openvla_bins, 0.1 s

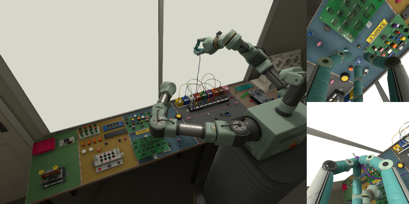R 256 -312 1075, -48 -6 88, 33 91 24, 4, tips 0 -7 143, 12 4 145, -10 4 145. L 53 92 1238, -15 73 67, -99 -10 -11, 26, tips 0 21 147, 18 -10 146, -18 -10 147. Base. Camera 1099, -2 -74 -67

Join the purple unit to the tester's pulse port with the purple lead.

123 132 128 128 128 128 4 128 128 128 128 128 128 128 128 128 128 128 128 128 128 128 47 128 128 128 128 128 128 128 128 128 128 128 128
